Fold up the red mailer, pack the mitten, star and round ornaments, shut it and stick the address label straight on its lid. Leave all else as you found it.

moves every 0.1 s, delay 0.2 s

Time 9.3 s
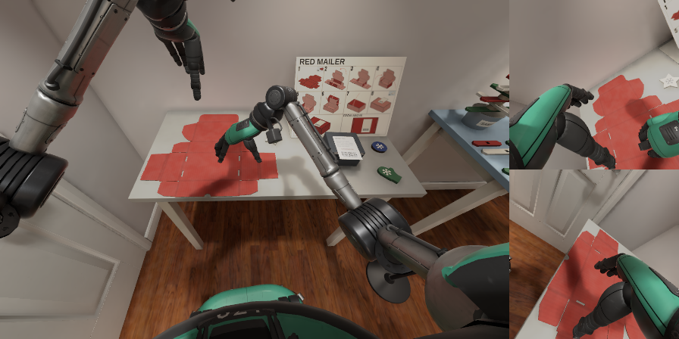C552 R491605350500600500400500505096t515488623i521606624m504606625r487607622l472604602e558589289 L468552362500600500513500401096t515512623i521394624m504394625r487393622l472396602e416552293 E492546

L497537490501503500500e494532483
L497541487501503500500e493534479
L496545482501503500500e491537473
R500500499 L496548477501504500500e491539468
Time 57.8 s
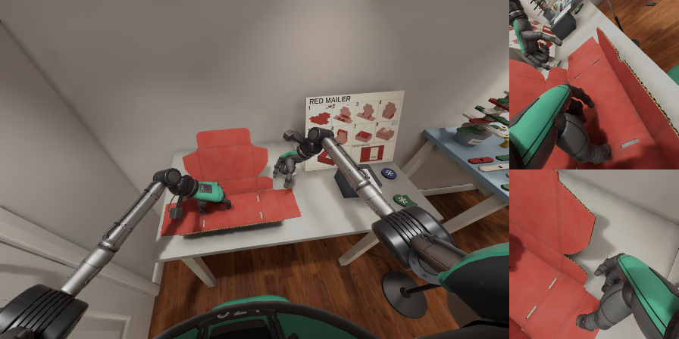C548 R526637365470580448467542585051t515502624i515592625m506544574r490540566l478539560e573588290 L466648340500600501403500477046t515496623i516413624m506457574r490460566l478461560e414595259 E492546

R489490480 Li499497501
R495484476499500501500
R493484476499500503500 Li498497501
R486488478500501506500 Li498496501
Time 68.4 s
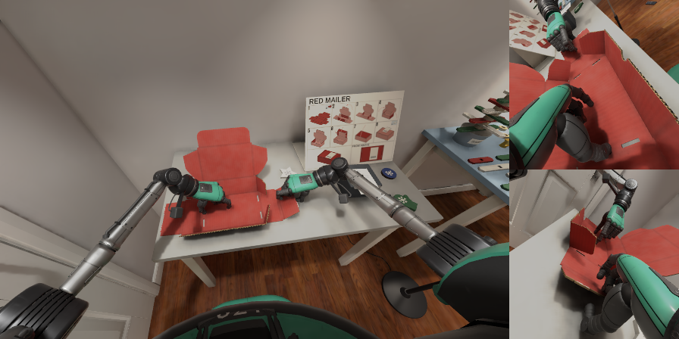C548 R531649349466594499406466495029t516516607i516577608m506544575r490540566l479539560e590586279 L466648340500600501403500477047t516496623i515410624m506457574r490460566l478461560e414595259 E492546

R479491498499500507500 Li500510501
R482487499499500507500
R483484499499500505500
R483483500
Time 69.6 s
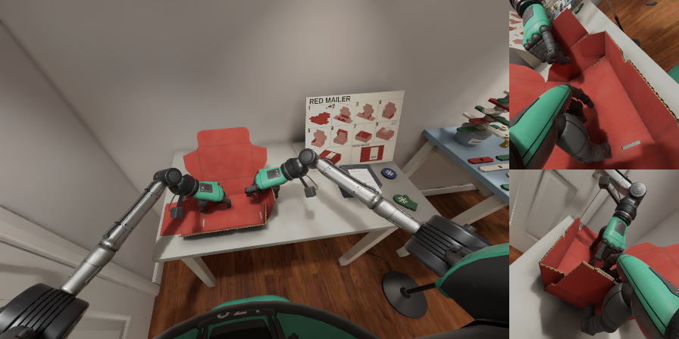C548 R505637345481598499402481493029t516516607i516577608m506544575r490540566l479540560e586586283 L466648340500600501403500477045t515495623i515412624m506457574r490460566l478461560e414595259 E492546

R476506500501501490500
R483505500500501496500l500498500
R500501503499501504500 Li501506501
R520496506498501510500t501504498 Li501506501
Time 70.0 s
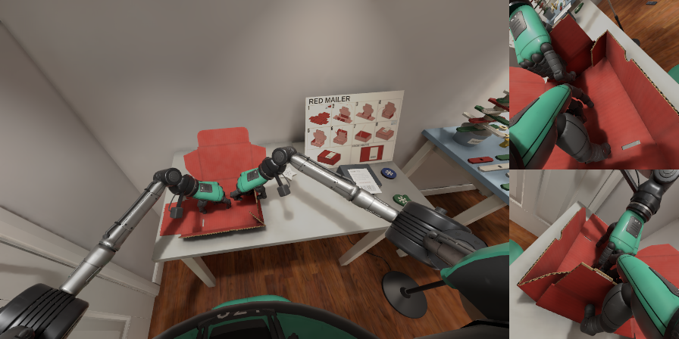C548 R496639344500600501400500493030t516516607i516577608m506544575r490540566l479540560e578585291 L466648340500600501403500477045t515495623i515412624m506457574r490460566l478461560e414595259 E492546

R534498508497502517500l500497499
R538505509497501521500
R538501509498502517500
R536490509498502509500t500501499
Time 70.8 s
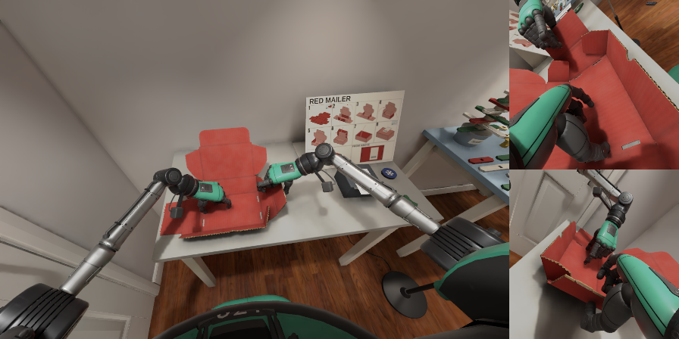C548 R516630347473596499404473494026t516519606i516577608m506544575r490540566l479537559e592584281 L466648340500600501403500477044t515493623i516411624m506457574r490460566l478461560e414595259 E492546

R508472502499500498500 Li500506501
R503488502l500501500
Li499506500
hold
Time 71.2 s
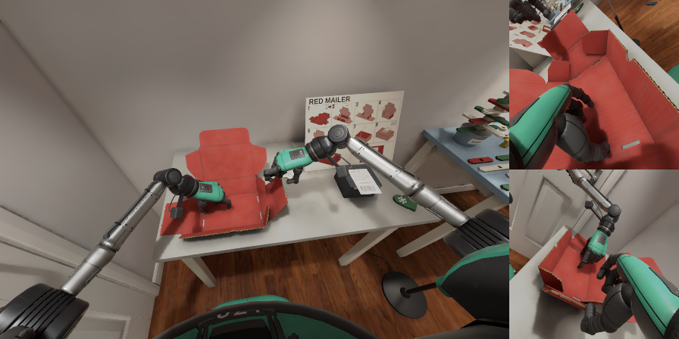C548 R521617346476597499403476495028t516517607i516577608m506544575r490540566l479538559e598577282 L466648340500600501403500477044t515493623i515411624m506457574r490460566l478461560e414595259 E492546

hold
Rt501498503i500504502m500500502
Rt502487511i500518506m499504513r500499506l501499503
Rt502472512i502533505m498532536r497514534l501500519 Li500506501
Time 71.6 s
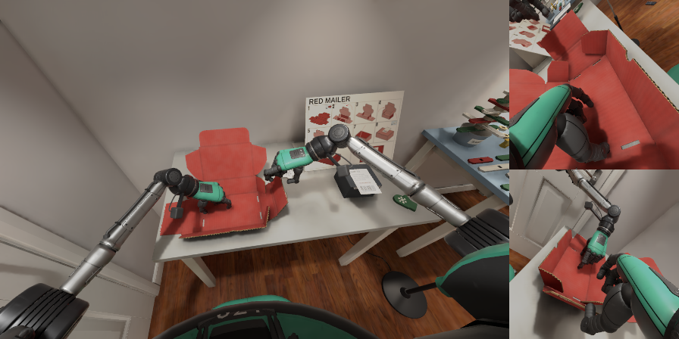C548 R521616346476597499403476495029t516517607i516577608m506544575r490540566l479539559e599577282 L466648340500600501403500477044t514493623i515411623m506457574r490460566l478461560e414595259 E492546

Rt500459503i504541498m498565536r495552548l496527543
Rt497461490i505533493m499577517r494585530l489568534
Rm500552499r499568507l489582503
Ri502507497m500523494r502540489l493554485
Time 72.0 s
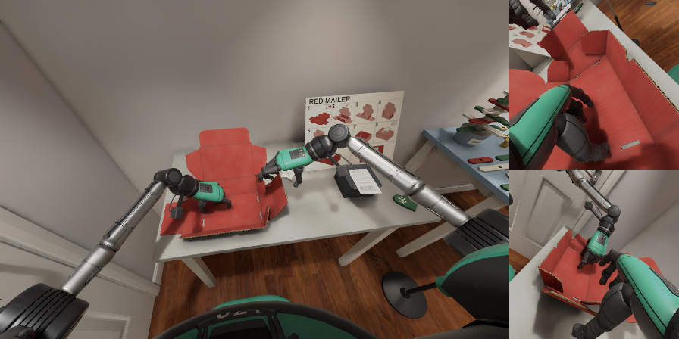C548 R521617346476597499403476495096t517481618i519617612m504589616r486570612l477550596e599577282 L466648340500600501403500477044t514493623i515411624m506457574r490460566l478461560e414595259 E492546

Rt500497496m500509495r503515492l501521485
Rt500501500i500500501m500502501r501503499l503503497 Lt500491501i500505502
R494499501501500498500t500507506i500494506m500494506r501493507l504493506 L498508498t501494503i500503503
R486496499502500496500t500511509i500488510m500489510r500489509l502491508 L498494498t501495503i500502503
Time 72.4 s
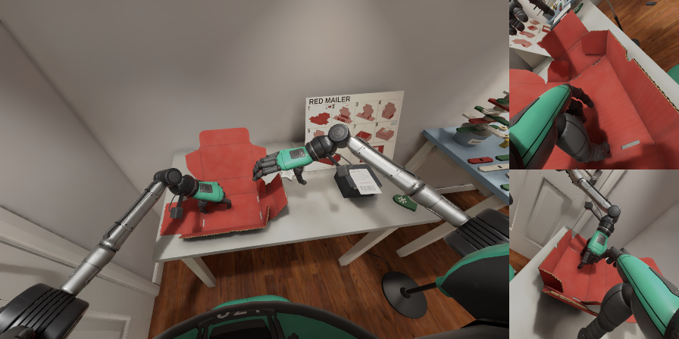C548 R521616346476597499403476495096t515464607i521629607m504628609r487629606l469621588e599577282 L466648340500600501403500477044t514493623i515411624m506457574r490460566l478461560e414595259 E492546

R480494497503501494500t500511509i500487510m500487509r500488509l501492508 L496479498t503496502
R480493494503501493500t500509505i500486509m500487508r500488508l500491507 L492464498t501503500i501500500
R480493492504501493500t500506503i500486508m500487506r500488507l500489508 L487458496500499500500t499508499i500496499
R480493492504501494500t500504502i500487506m500488504r500487504l500490506 L484458494500497500500t499509499
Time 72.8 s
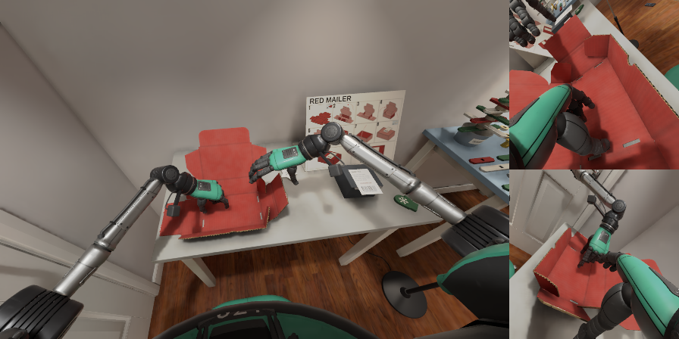C549 R515615344482598502402482495096t515475616i521617618m504616620r487616616l472612597e598577281 L465642338499600500403499477039t516488626i515413627m506457574r490460566l478461560e413594257 E492546

R480495494503500494500t500504503i500487504m500489502r500487502l501492505 L477467494499490500500i500497499e485496488
R479496495503500494500t500507504i500490502m500490501r500488500l501494503 L469477495499482500500t500503499
R479499496503501494500t500508504i500491500m500488500r500488500l500497502 L464487495499476500500
R479501495503501495500t500511504i500489500m500488500r500489500l500496502 L463491494500474500500
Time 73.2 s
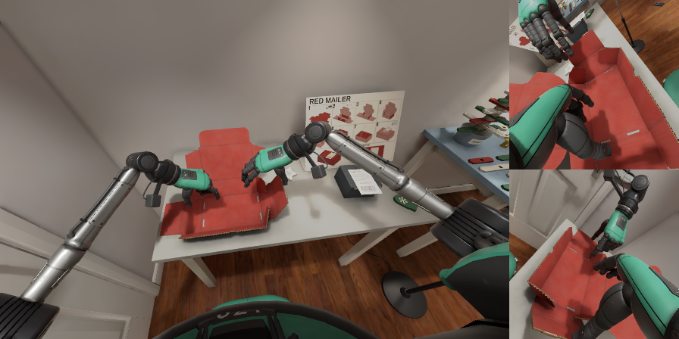C549 R507613342491599506400492495096t515482620i521600625m504600625r488599622l472600605e595577286 L457627336499600500405499468049t515497625i515409626m506457574r490460566l478461560e406591256 E492546

R481505496502500496500t500512502i500489500m500488500r500488500l500493503 L464495495499473499500
R483509498502500497500t500510501i500488500m500490500r500495500l500490503 L465497499498473499500
R485512500t500510500i500496500m500495500r500495500l500489502 L469500506494473498500
R487514501t500511500i500496500m500497500r500497500l500494500 L473503512491474497500
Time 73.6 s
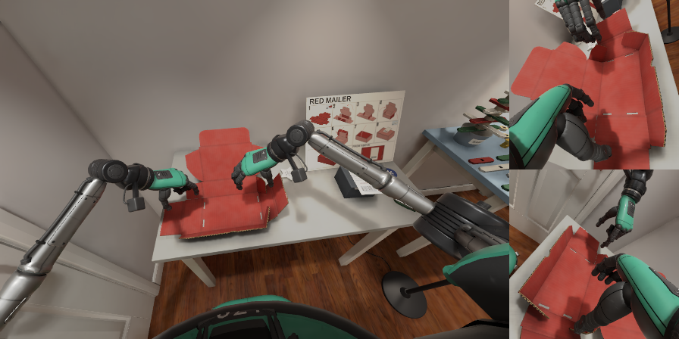C549 R500614341498600509400499495075t515496625i521586626m504585625r488584622l472593608e590578290 L442624335500600499424500436050t515498624i515408625m506457574r490460566l478461560e399591244 E492546

R488515502t500511500m500498500l500497500 L478506520488476495500
R490516502t500507500i500499500m500499500 L482509524485478494500
R490516502t501509500i500493500m500496500 L485510528484479493500
R490517502t500501500i500499500m500499500 L487512530483480492500
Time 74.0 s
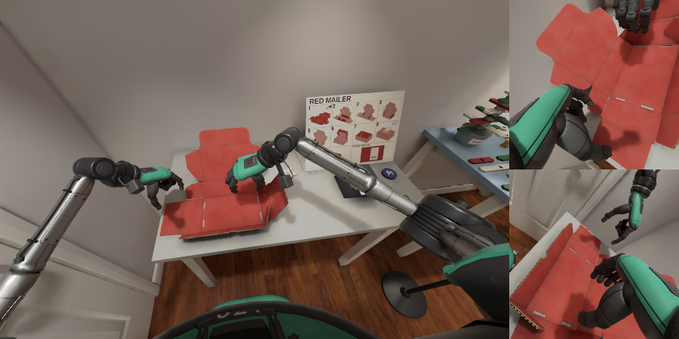C549 R494619342499599510400500496058t515508625i521581626m504581625r488581622l472584609e585580291 L432625340508599486451492413050t515498624i515408625m506457574r490460566l478461560e399591244 E492546

R492521502t500504500i500498500m500499500 L487512531483480492500
R496527500t499500500i500503500m500502500 L488512530484480492500
R500532500t500501500 L491515525484481492500
R501533499 L494520519485482492500
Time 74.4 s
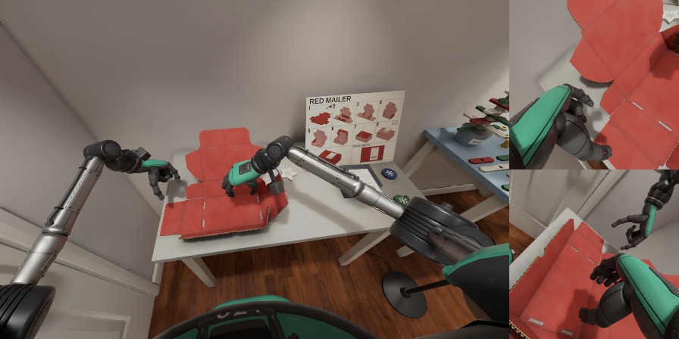C549 R491628342499600510400500496051t515513625i521578626m504579625r488581622l472583609e581583291 L427630351527590467475473407050t515498624i515408625m506457574r490460566l478461560e405589259 E492546

R500533499 L501522506489487495500
R500533499 L508522492
R500527500 L509516487499498500500
R500519499 L505507492
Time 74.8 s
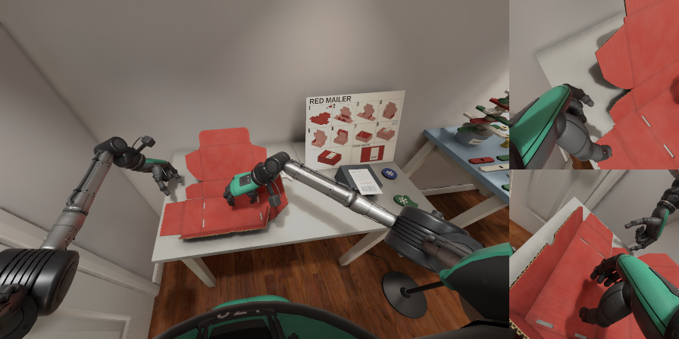C549 R491641342499600510400500496052t515513625i521580626m504581625r488581622l472583609e578586288 L427638356543580458491457410050t515498624i515408625m506457574r490460566l478461560e411584272 E492546

R500514499
R500513500
R501514500 L511503500
R502515500 L525505501
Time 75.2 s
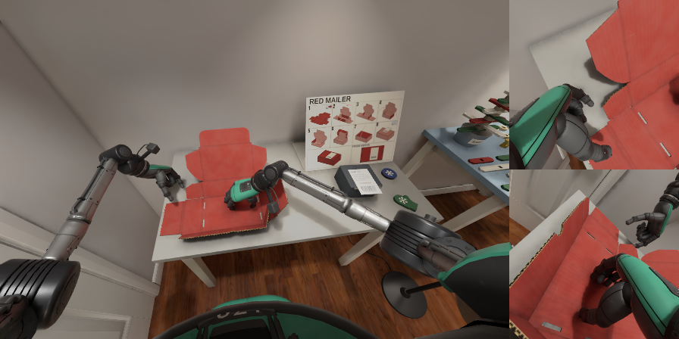C548 R490648343498599510400499496052t515512625i521579625m504581625r488581622l472583609e576588287 L429640354543580458492457410050t515498624i515408625m506457574r490460566l478461560e411587269 E492546

Ri500503500 L527499495
Rt500503500i500504500 L517487487
Ri500505501 L512480482500500499500
R503514500t500503500 L513479483500501497500
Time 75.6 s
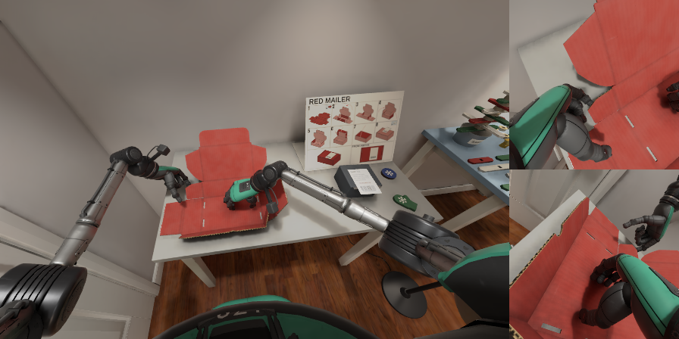C548 R490648343499599511400499496053t515511624i521578625m504581625r488581622l472583609e575588288 L437640352543580458492457410050t515498624i515408625m506457574r490460566l478461560e413589268 E492546

Rt500504500i500505501 L519483486502500495500
R503514500500500499500i500506501 L525489489504499493500
L529498491505498492500
Rt500505500i500506501 L530505494506497492500
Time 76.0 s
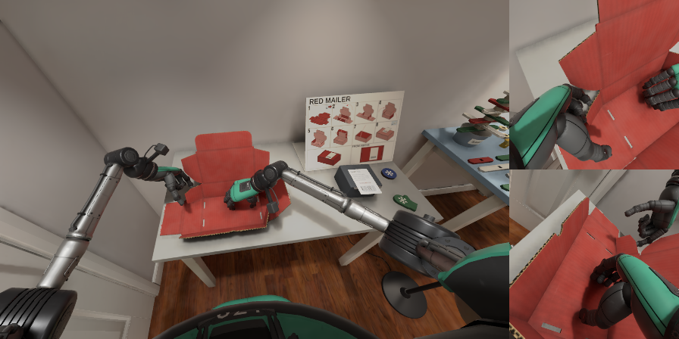C548 R490648343498599510400499496053t515511624i521578625m504581625r488581622l472583609e576588288 L443632345546580461491460409051t515498624i514407625m506457574r490460566l478461560e411593260 E492546

Ri500507501 L529513498506497492500
L526519502506497493500i502501500
Ri500507501 L509512500502499497500i502500500
Rt500505501i500507501 L488499495497502503500
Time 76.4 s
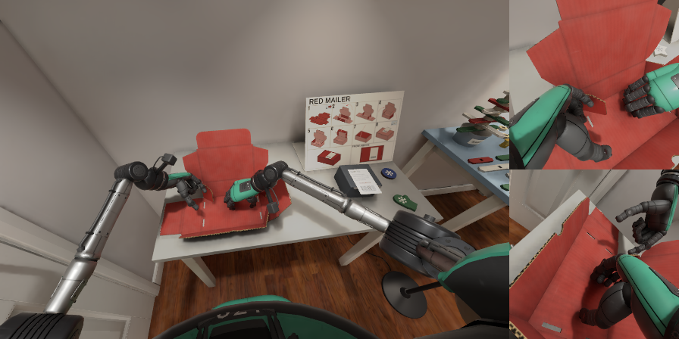C548 R490648343498599511400499496053t515512624i521579625m504581625r488581622l472583609e576588288 L455634343556577470492469405050t515498624i515409625m506457574r490460566l478461560e415598252 E492546

Ri500507501 L471491498493504507500i500498500
L465493504491504508500
Rt500505500i500508500 L466487510495502509500
L471476512501499511500
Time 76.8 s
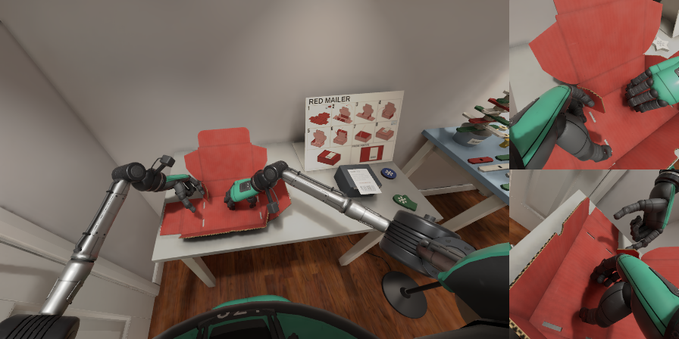C548 R490648343499599511400499496052t515513625i521579626m504581625r488581622l472583609e576588288 L450634341552578465491465407050t515498624i516409625m506457574r490460566l478461560e414598251 E492546

L480477495511495513500i499500500e487501477
L491490471521492513500
L499501453527490512500
L501505448529489512500e496499400
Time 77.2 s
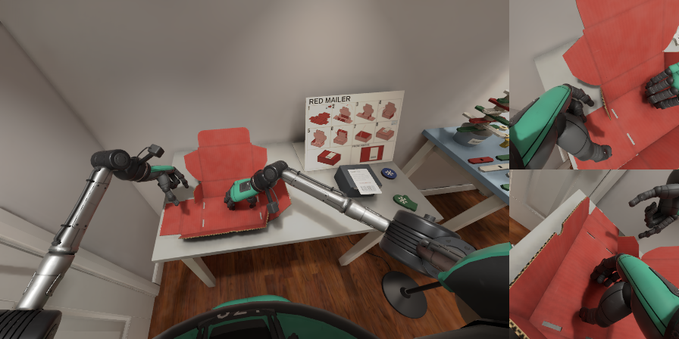C548 R490648343499599511400499496052t515513625i521580625m504581625r488581622l472583609e576588287 L439627341540588473500471404051t515498624i515408625m506457574r490460566l478461560e408594252 E492546

Ri499508501 L505512455524491510500e501490413
L510523468516495506500e511492438
Rt501504499 L513532481508498503500e519498463
Ri500509500 L513536489503499501500e520503479
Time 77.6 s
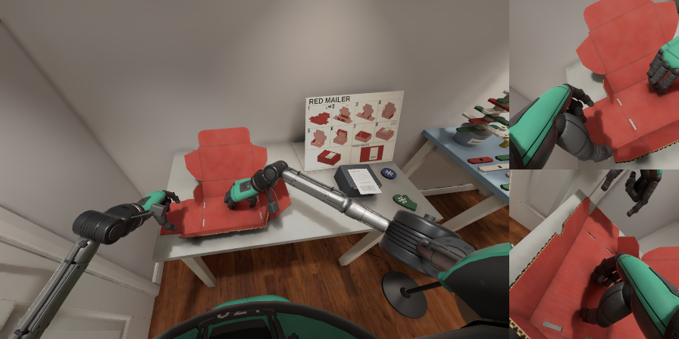C548 R490648343499599511400499496052t514513625i520580625m504581625r488581622l472583609e576588288 L439630324526596512515509402051t515498624i515408625m506457574r490460566l478461560e405595216 E492546

L509524502501497500500e518507496
Ri500509500 L503505518500494500500e517514513
L500489529500490499500e521517522
L502484529500487498500e527517522
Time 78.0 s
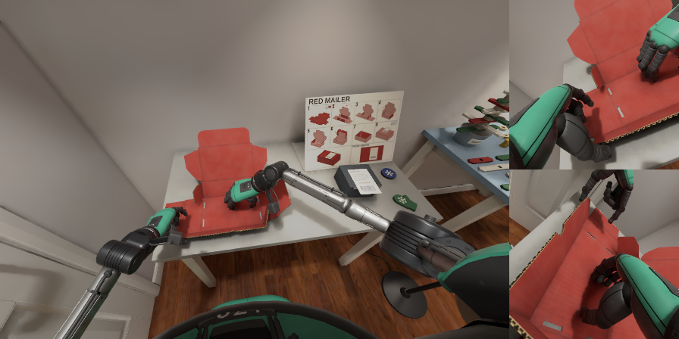C548 R490648343498599511400499496052t515513624i521580625m504581625r488581622l472583609e576588288 L443641321523596518519514403051t515499624i515408625m506457574r490460566l478461560e413596206 E492546

Ri501509501 L508485524501485495500
Rt501505501 L515489520502485493500
L520497515503485492500t503498501e535509506
L522505511504486491500t505498501e529506501
